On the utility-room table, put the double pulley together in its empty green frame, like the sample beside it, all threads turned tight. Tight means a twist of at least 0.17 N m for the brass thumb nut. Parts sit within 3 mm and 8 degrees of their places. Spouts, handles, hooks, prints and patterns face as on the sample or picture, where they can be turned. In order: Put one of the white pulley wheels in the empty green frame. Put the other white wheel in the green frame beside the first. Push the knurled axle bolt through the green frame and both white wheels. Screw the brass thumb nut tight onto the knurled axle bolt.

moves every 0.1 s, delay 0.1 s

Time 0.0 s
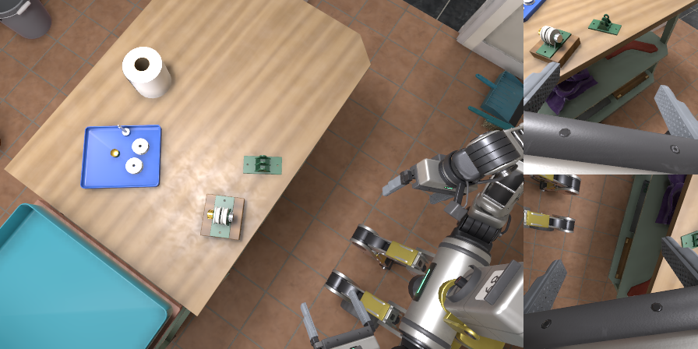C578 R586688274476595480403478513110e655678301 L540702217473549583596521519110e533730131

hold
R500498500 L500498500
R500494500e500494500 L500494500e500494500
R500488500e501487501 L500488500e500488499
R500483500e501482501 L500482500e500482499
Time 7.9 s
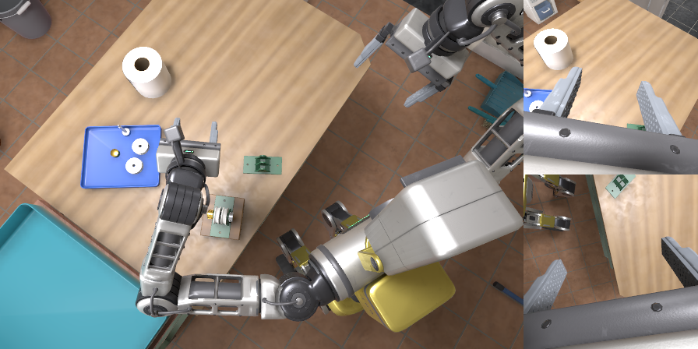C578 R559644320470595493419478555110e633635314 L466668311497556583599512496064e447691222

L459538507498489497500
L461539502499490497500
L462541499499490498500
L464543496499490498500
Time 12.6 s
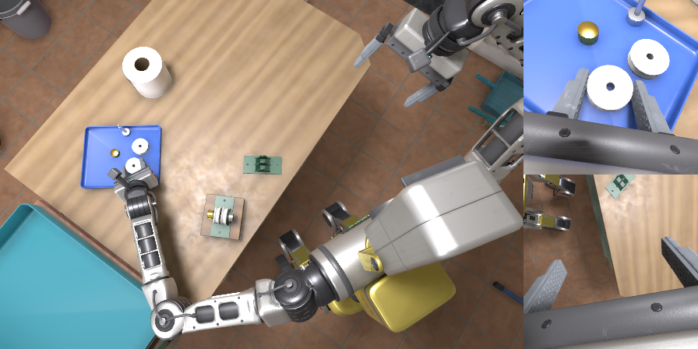C578 R559644320470595493419478555110e633635314 L402755309464562569589500546049e450712205

L508473495497505504500
L518470491492511510500
L526473489488517514500
L531481488485521517500
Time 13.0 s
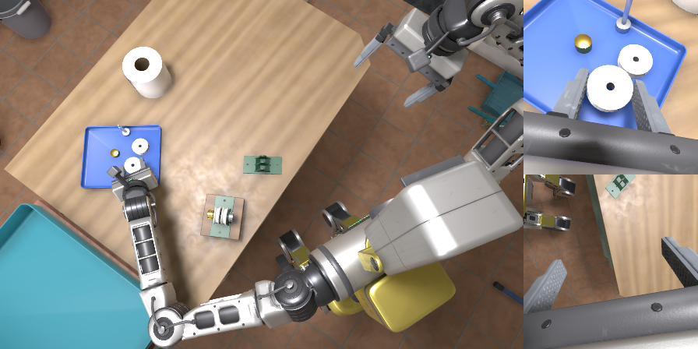C578 R559644320470595493419478555110e633635314 L406745307465564569592509539049e450708201

L533486487485523518500
L534487487485524518500
L534486488486525517500
L533487488486525517500
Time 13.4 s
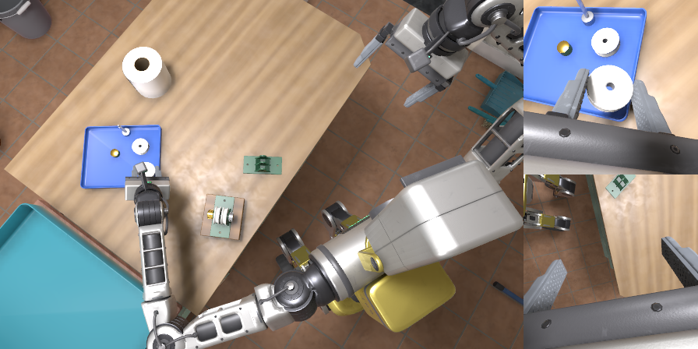C578 R559644320470595493419478555110e633635314 L420737301469570565592540501049e451702194

L533488489486525517500
L533489490486526516500
L532491493487526516500
L532493495488527516500
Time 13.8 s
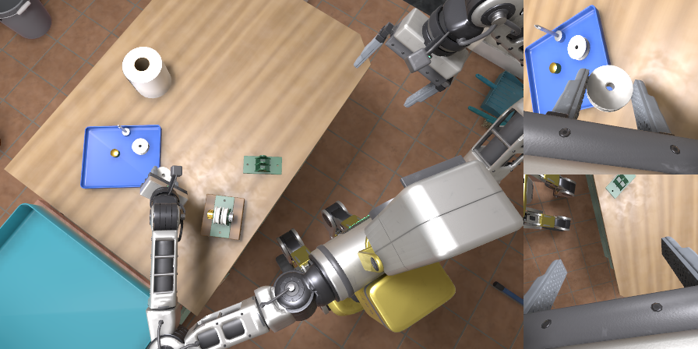C578 R559644320470595493419478555110e633635314 L435732296475575561571557459049e453699191

L533494498488527515500
L533496499488527515500
L532498501489528515500
L532499503490529514500
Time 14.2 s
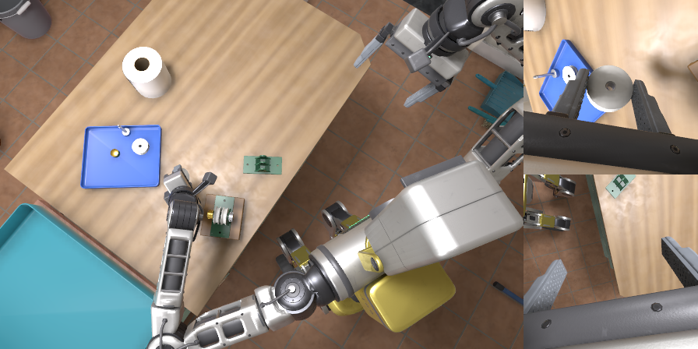C578 R559644320470595493419478555110e633635314 L450729294479581556532559426049e452700193

L532500504490529513500
L532501505490529513500
L532503507491529513500e494505526
L532504509492529513500e495503529
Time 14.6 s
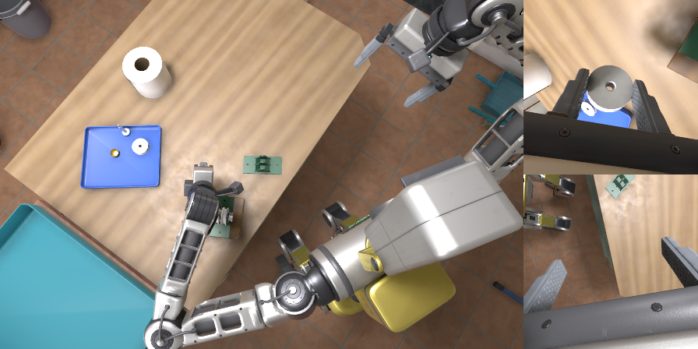C578 R559644320470595493419478555110e633635314 L464729296486585551484549414049e449702202

L532505510492530512500
L532506510492530511500
L531507511492530511500
L531507513493531511500
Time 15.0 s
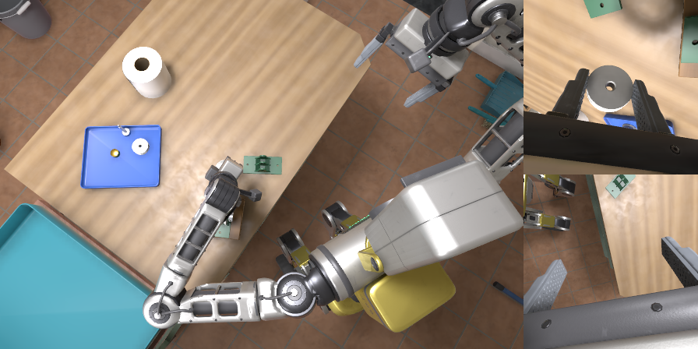C578 R559644320470595493419478555110e633635314 L478731300491589545439531427049e447704216

L532507514494531510500
L532508514495531510500
L530508514495530509500
L529509514495529508500
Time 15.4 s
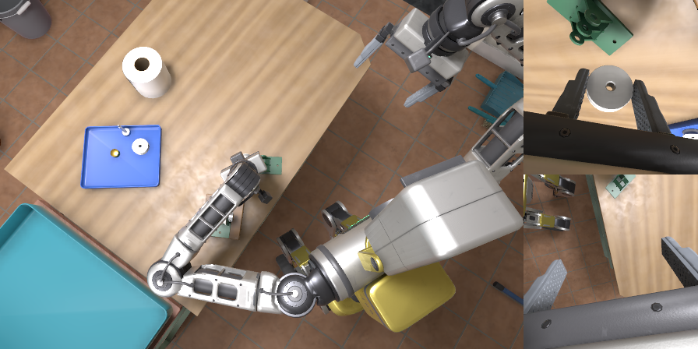C578 R559644320470595493419478555110e633635314 L492735305496592539408513462049e449706232

L526508512496526507500
L520506509498520505500
L512503505499513503500
L505501502
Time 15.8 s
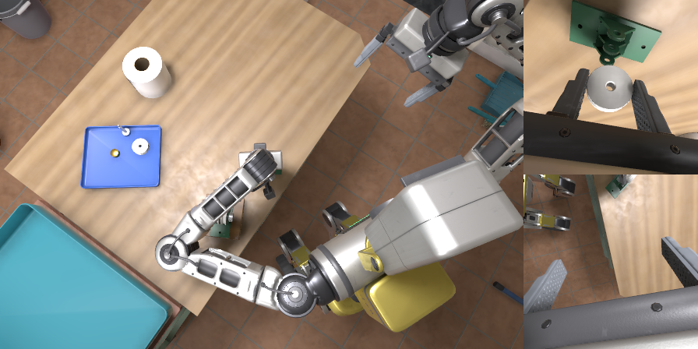C578 R559644321470595493419478555110e633635314 L503738311501594534400501499049e452707244

hold
hold
L499505501499500500500
L498509502
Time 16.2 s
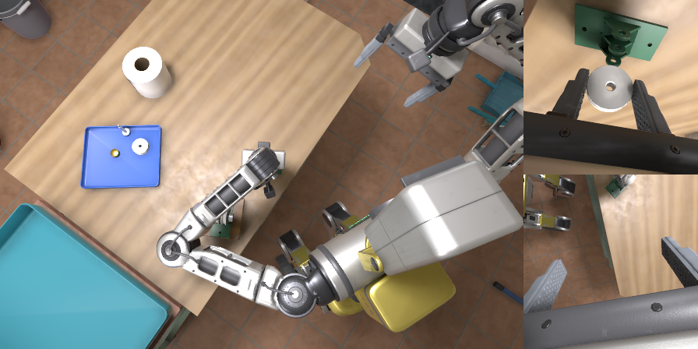C578 R559644320470595493419478555110e633635314 L504738311501594534400500504049e453707246

L499510501
L499508500
L500506500
L500504501
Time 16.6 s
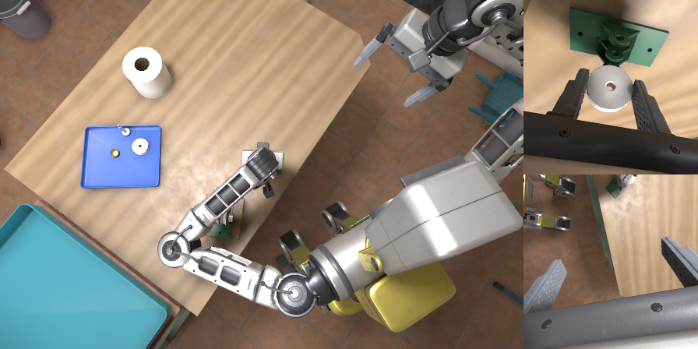C578 R559644320470595493419478555110e633635314 L504742312501594533400500504049e453709245

L500502502
L500501502503500500500
L500501500508500499500
L500502498513500499500
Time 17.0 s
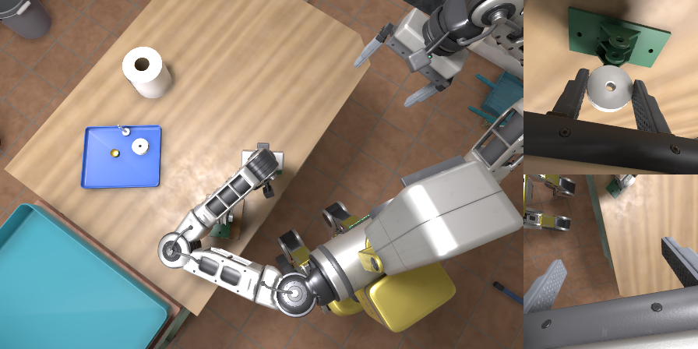C578 R559644320470595493419478555110e633635314 L504744312501593536400500504049e453710245

L500503497516500499500
L500505497516500500500
L500508498513500500500
L500510499510500499500
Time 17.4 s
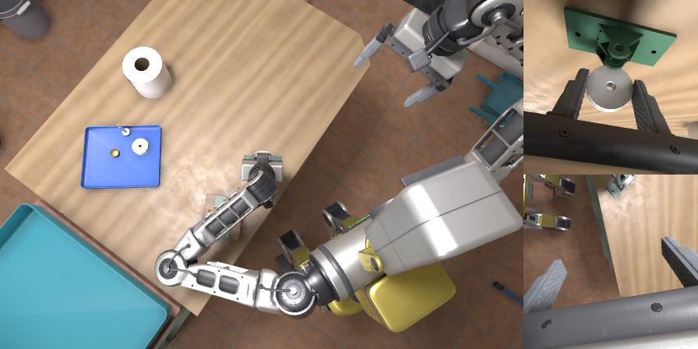C578 R559644320470595493419478555110e633635314 L504745311502583556400500504049e450714234

L500512499
L500513499
L500511500
L500509499
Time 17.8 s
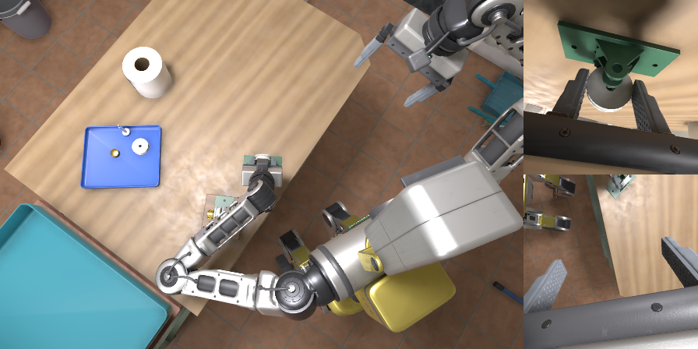C578 R559644320470595493419478555110e633635314 L504751311503579562400501504049e450717228

L500505499
L500502500
L500501500
hold
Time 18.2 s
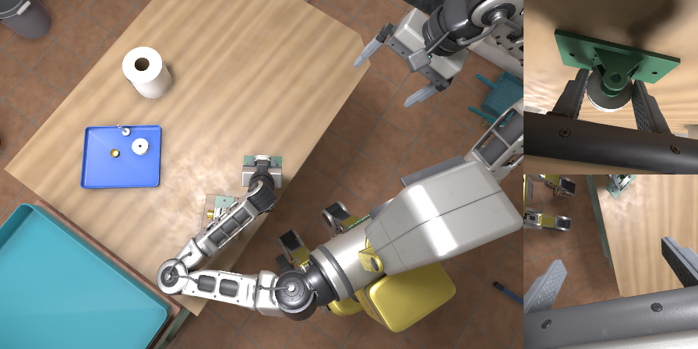C578 R559644320470595493419478555110e633635314 L504753311503579561400500504049e451718227

hold
L500500500500500500515
hold
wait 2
L500494499
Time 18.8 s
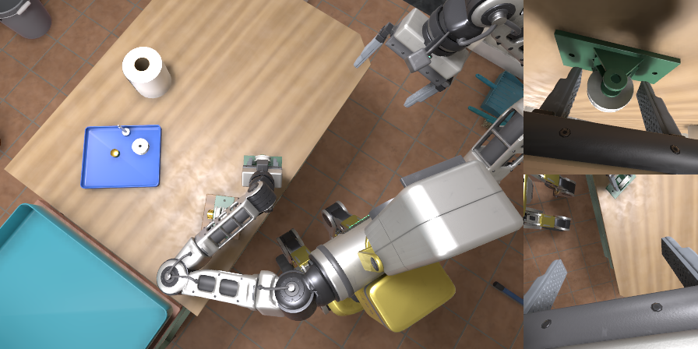C578 R559644320470595493419478555110e633635314 L504753311503579561400500504064e451718227

L500483496
L496473495501497498500
L489468495501492495500
L481471496501486489500
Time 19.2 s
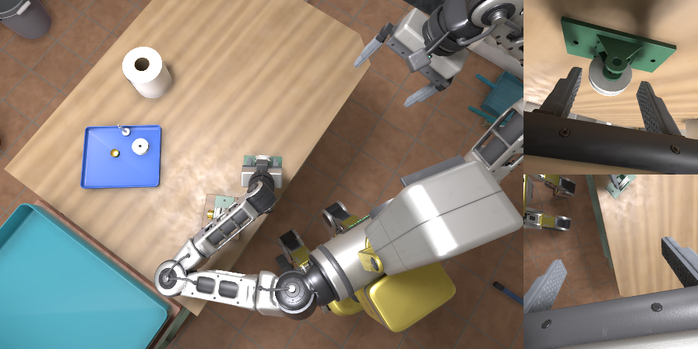C578 R559644320470595493419478555110e633635314 L503746309503578562400502502064e450715227

L472480499501480483500
L467487501502477480500
L466489502502476480500
L465488502502476480500
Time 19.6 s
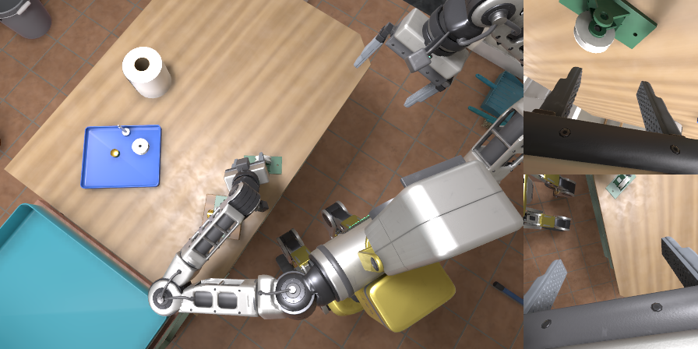C578 R559644320470595493419478555110e633635314 L492736309503577564406524475064e448710217

L465489502502476479500
L465490502502476479500
L465492502501476479500
L466494502502477478500
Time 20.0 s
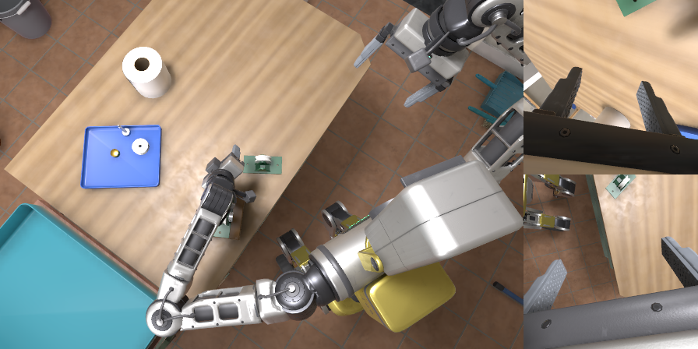C578 R559644320470595493419478555110e633635314 L477731310503574567433552446064e449707208

L466495501502477478500
L466498501502477478500
L466500502502477478500
L465502502502478478500
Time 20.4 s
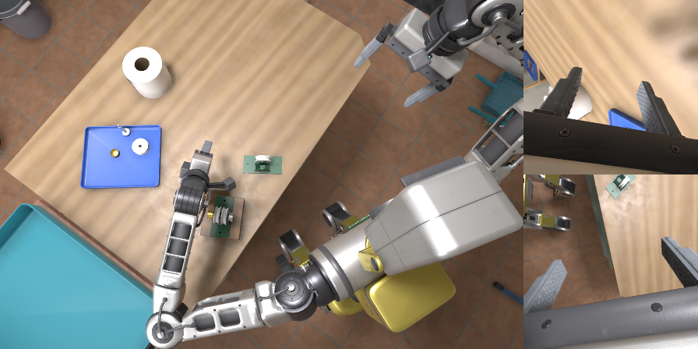C578 R559644320470595493419478555110e633635314 L462729310503571570477569431064e449706202

L465504501502478478500
L466505501502478478500
L466506502501478477500e500500499
L466508502501479477500e499499503
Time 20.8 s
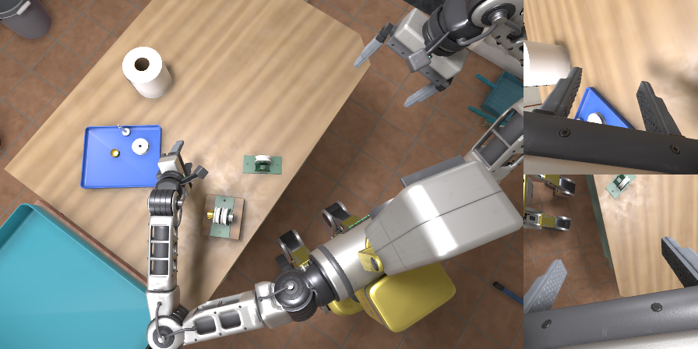C578 R559644320470595493419478555110e633635314 L446731311503568573525570433064e450706200

L466509502502479477500e499503505
L466510502502479477500e499505506
L465511502502479477500
L465512501502479476500
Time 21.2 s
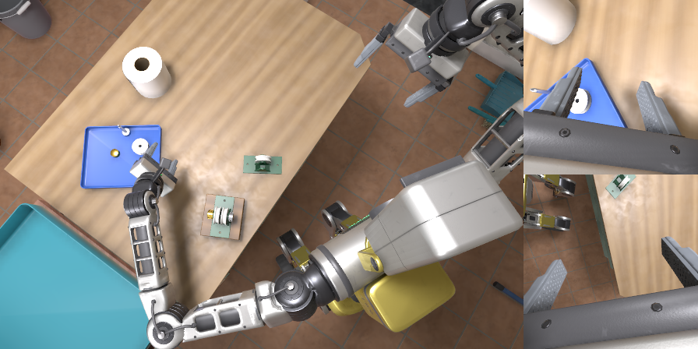C578 R559644320470595493419478555110e633635314 L431734312504566575568554450064e450707202

L466513501502479476500
L467513502501480477500
L468513502501482477500
L473511501502484481500
